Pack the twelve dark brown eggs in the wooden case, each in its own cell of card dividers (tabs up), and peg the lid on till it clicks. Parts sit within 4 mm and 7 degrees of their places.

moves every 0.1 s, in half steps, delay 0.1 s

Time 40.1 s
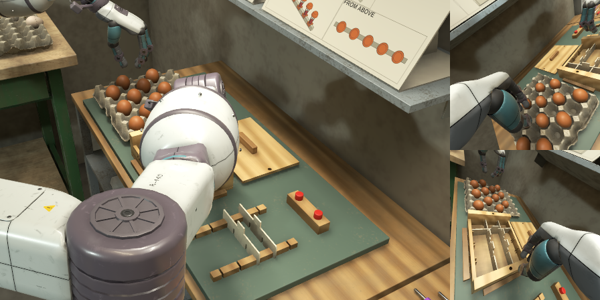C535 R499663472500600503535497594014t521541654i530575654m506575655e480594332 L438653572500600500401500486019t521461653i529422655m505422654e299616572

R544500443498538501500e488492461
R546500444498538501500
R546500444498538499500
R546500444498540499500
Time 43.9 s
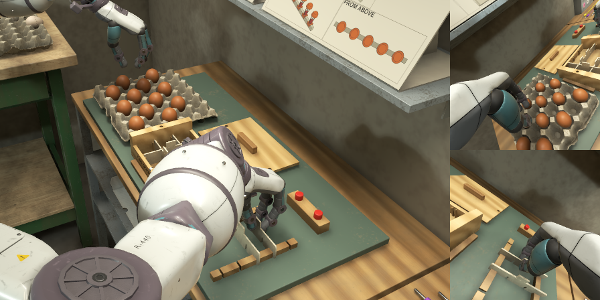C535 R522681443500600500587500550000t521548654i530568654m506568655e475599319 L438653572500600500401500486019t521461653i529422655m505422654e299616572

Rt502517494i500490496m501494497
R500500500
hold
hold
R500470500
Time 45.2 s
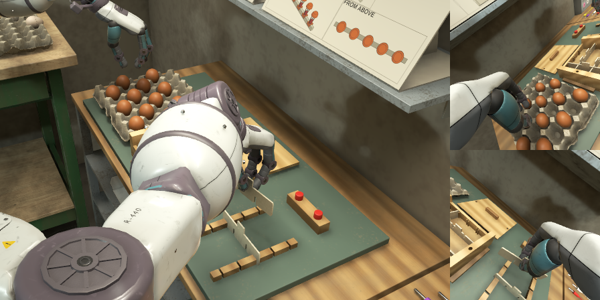C535 R514660452500600501571499571000t522549653i530567654m506568655e475592319 L438654572500600500401500486019t521461653i529422655m505422654e299616572

R461500544502462499500
R463500544502462499500
R463500544502462501500
R463500546502462501500e511496528
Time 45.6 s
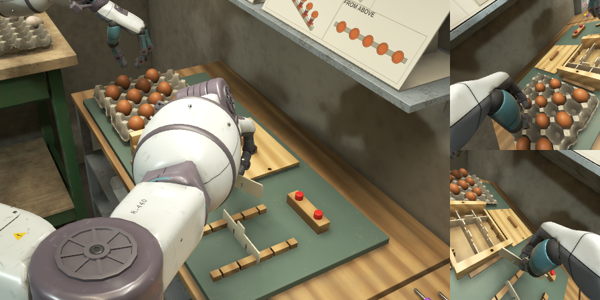C535 R506660461501600502549498587000t522549653i530567654m506568655e477593323 L438653572500600500401500486019t521461653i529422655m505422654e300616572

R461502545502462501500e511494528
R461500544502464501500e511498530
R463500544502464501500e512502534
R463498544502462501500
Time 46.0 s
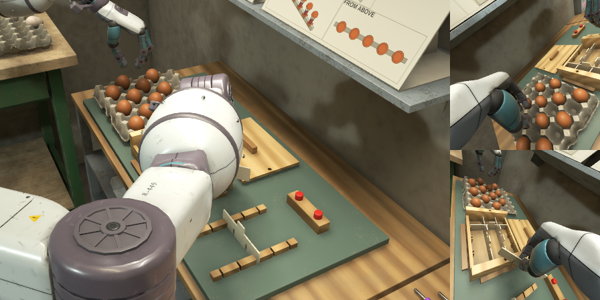C535 R498660470501600503523496597000t522549653i530567654m506568655e480592330 L438653572500600500401500486019t521461653i529422655m505422654e300615572

R461502544502462501500
R463500544502462501500
R461502544502462501500
R461500545502462501500e511510551
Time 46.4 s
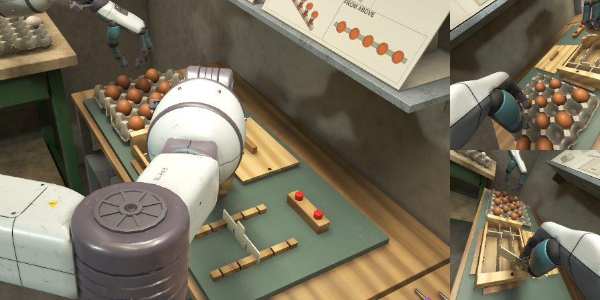C535 R490660480500600505495495600000t522549653i530567654m506568655e482594339 L438653572500600500401500486019t521461653i529422655m505422654e300616572

R461500544502464501500e511508553
R463498546502464501500e510514556
R461502544502462501500e508520554
R463502544502462501500e507518558
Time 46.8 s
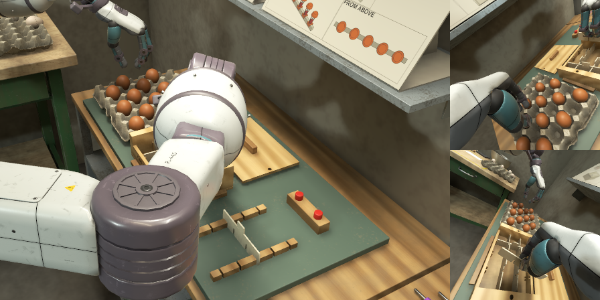C535 R482660489498600506469494595000t522549653i530567654m506568655e484597351 L438653572500600500401500486019t521461653i529422655m505422654e299615572

R467508539500466500500
R475520531500476500500
R485532519500486500500
R494528507500494500500
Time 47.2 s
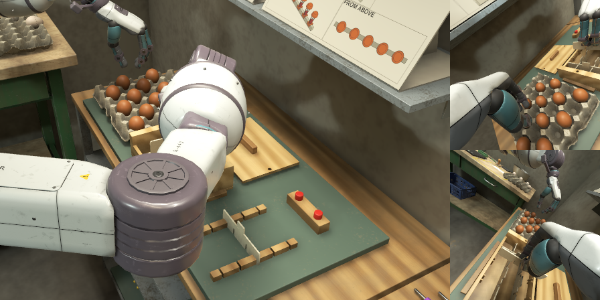C535 R477664496497600506451494587000t522549653i530567654m506568655e485601360 L438654572500600500401500486019t521461653i529422655m505422654e300616572

R498516501
R501506498
hold
R500502500
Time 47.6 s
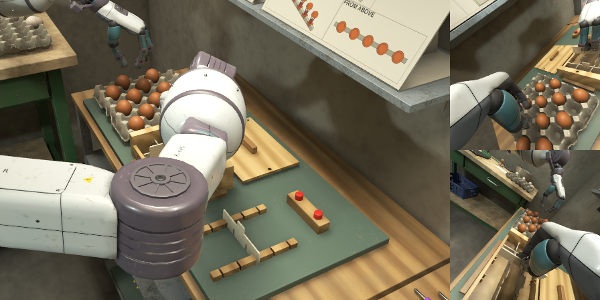C535 R476666496497600506451494587000t522549653i530567654m506568655e485603360 L438653572500600500401500486019t521461653i529422655m505422654e300616572

hold
Ri499492497m500493497
hold
hold
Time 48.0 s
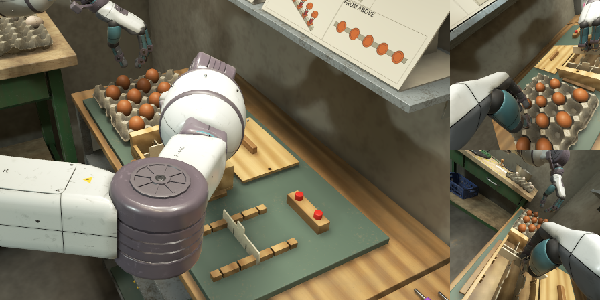C535 R476666496497600506451494587000t522549653i530568654m506567654e485603360 L438654572500600500401500486019t521461653i529422655m505422654e300616572

R500504500499498498500
R499512502497498495500
R499518502498500493500
R499522502499500496500
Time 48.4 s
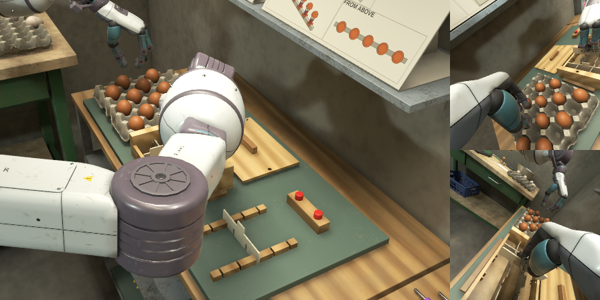C535 R476668496500600504450496587000t522549653i530568654m506567654e485603361 L438654572500600500401500486019t521461653i529422655m505422654e299616572

R498524501e500500506
R498528499e499506502
R500530500e499510504
R500532500e499516504
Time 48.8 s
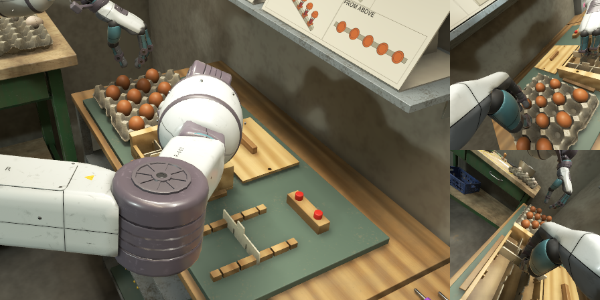C535 R476674496501600504450497586000t521549653i530567654m506567655e485604362 L438653572500600500401500486019t521461653i529422655m505422654e300616572

R500532500
R500528500
R500516500
R500506500
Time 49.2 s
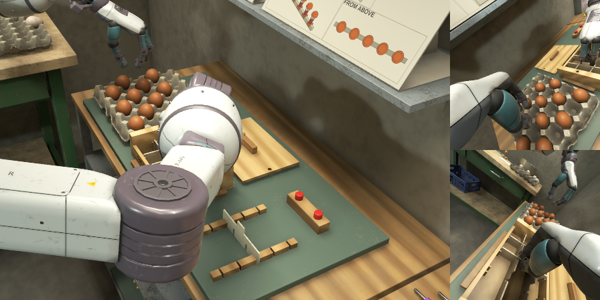C535 R476679496501600504450497586000t521549653i530567654m506567655e485607363 L438653572500600500401500486019t521461653i529422655m505422654e300616572

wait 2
Rt501508497i500496498m500497498
Rt501500500i500499500m500499500
Rt500499500i500501500m500501500
hold
Rt500500499i500501500m500501500
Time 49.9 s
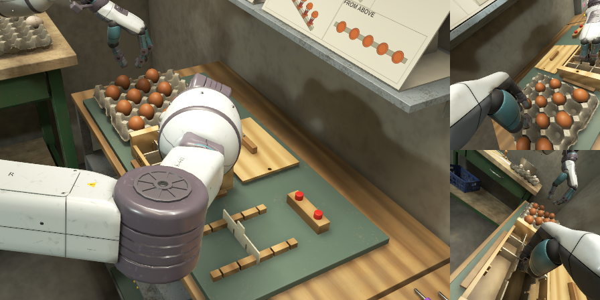C535 R476679496501600504450497586001t521547653i530569654m506569655e485607362 L438653572500600500401500486019t521461653i529422655m505422654e300616572

Rt500499500i500501500m500501500
Rt500495500i500505500m500506500
Rt500491500i500509500m500509500
hold
Rt500496500i500504500m500504500
